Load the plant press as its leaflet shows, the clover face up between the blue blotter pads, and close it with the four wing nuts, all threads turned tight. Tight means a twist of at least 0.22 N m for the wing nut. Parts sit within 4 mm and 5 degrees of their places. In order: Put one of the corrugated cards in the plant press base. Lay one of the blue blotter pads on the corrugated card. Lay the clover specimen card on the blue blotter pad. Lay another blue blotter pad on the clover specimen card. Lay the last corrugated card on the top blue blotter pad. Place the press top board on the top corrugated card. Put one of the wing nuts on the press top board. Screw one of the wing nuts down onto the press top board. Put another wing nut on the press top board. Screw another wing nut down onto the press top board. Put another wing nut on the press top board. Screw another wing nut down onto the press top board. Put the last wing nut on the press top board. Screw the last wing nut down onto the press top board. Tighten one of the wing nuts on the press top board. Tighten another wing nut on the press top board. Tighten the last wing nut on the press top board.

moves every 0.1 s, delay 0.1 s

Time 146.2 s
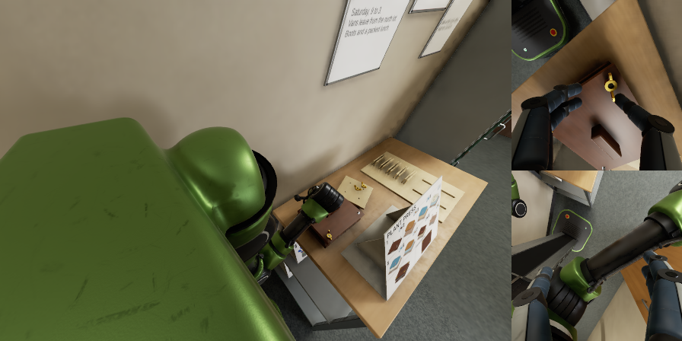C547 R572550195501600500587499451126t500425646i512574647m488574647e628569187 L560668347502600502512498599046t500534646i512471647m488471647e496660290 E566546

L491499481t500496499
L485499484t500495499
L481499490t500494499
L478499496t500494499
L478500504t500495499
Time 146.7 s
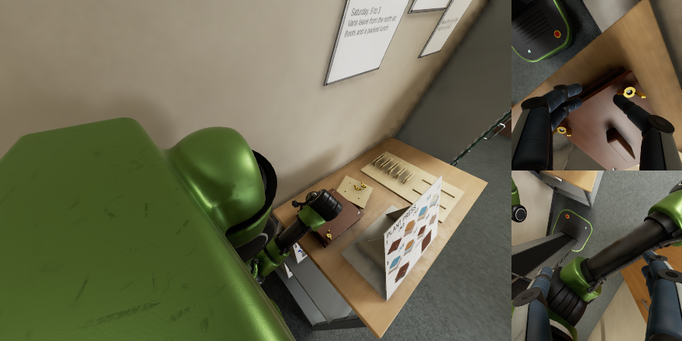C547 R572550195501600500587499451126t500425646i512574647m488574647e628569187 L555668340502600502513498599044t500531645i512471647m488471647e491660286 E566546

L480500511
L485501516
L492501520
L499501521t500502501
L505500520t500503501
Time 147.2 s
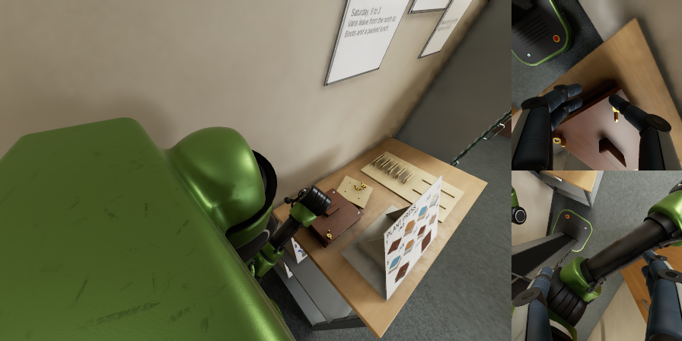C547 R572550195501600500587499451126t500425646i512574647m488574647e628569187 L549668345502600501513498599038t500526644i512471647m488471647e488660285 E566546

L510500516t500504502
L515500512t500505501
L518501506t500505501
L519500500t500505501
L518500493
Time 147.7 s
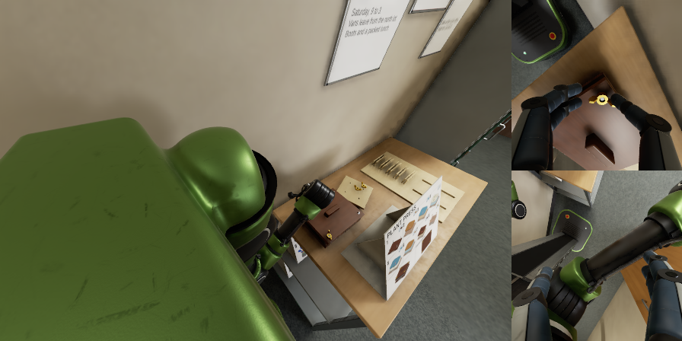C547 R572550195501600500587499451126t500425646i512574647m488574647e628569187 L555668351502600501512498599042t500530646i512471647m488471647e494660289 E566546

L515499488
L510499484t500501500
L505499481t500499499
L498499480t500498499
L493499480t500496499
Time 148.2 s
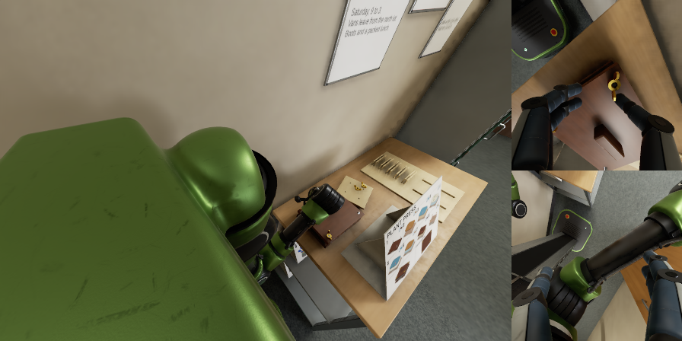C547 R572550195501600500587499451126t500425646i512574647m488574647e628569187 L560668345502600502512498599047t500535646i512471647m488471647e495660289 E566546

L486499484t500495499
L481500488t500494499
L479500495t500494499
L478500502t500494499
L480500509
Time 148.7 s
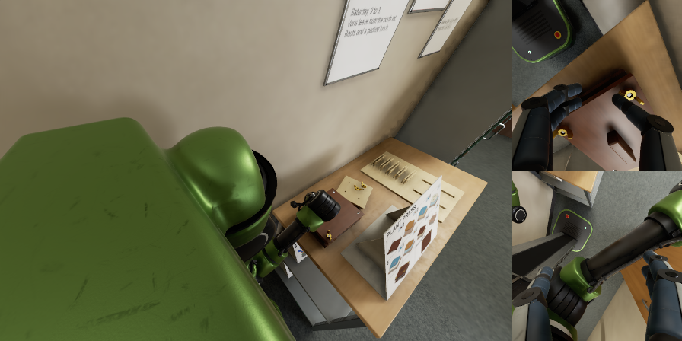C547 R572550195501600500587499451126t500425646i512574647m488574647e628569187 L554668340502600502513498599042t500530645i512471647m488471647e489660286 E566546

L483500515
L490500519
L497500521t500502501
L502501517t500503501
L502501511t500505501
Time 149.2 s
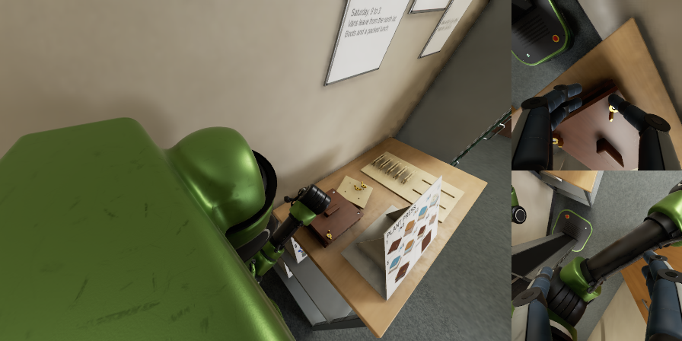C547 R572550195501600500587499451126t500425646i512574647m488574647e628569187 L550668347502600501513498599037t500525644i512471647m488471647e488660285 E566546

Lt500506501
Lt500507501
Lt500507501
Lt500507501
Lt500507501
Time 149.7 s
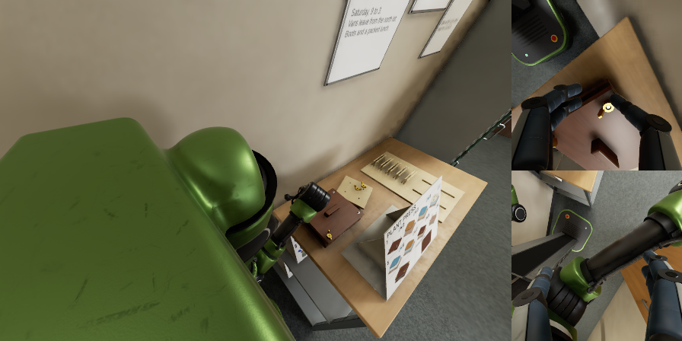C547 R572550195501600500587499451126t500425646i512574647m488574647e628569187 L550668349502600501512498599040t500528645i512471647m488471647e490660286 E566546

hold
hold
L500488500t500507501i500498500m500497500
L503477501
L516469508500502500500
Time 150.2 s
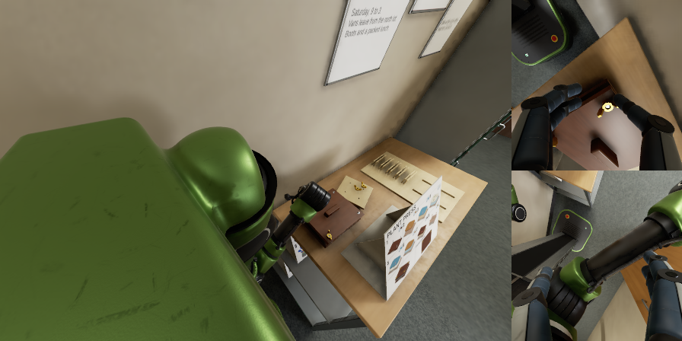C547 R572550195501600500587499451126t500425646i512574647m488574647e628569187 L550667349502600501512498599047t500534646i512470647m488470647e490660287 E566546

L531470516500505500500t500501500
L548475525499507501500t500496499
L559480531499509501500t500495499
L566484534499509501500
L568486535499509500500
